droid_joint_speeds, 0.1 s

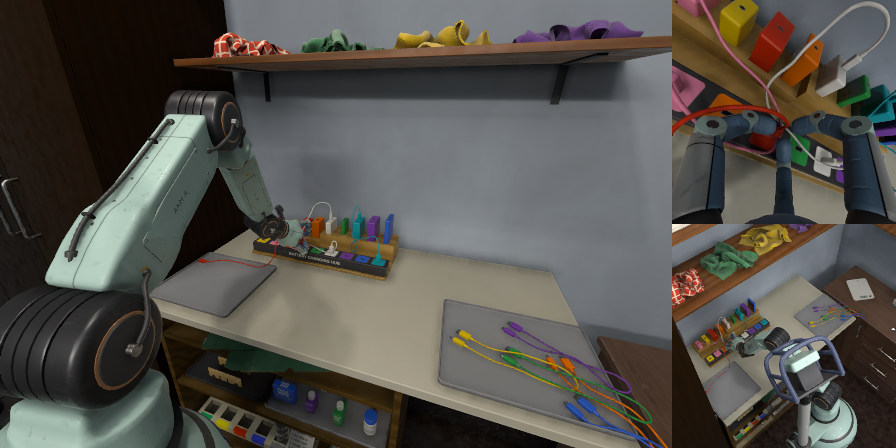R joints -13 46 99 34 -28 59, 698 105 79, 82 -7 -57, 1 -99 14, 20, tips 0 -18 132, 16 9 132, -15 9 132. Torso joints 309. Base. Camera -144 -360 551, 85 35 -40, 38 -93 0

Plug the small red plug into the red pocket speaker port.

[-0.03, -0.15, 0.19, 0.01, -0.04, 0.02, 0.87, 0.000, 0.000, 0.000, 0.000, 0.000, 0.000, 0.000, 0.000, 0.000, 0.000, 0.000, 0.000, 0.00]
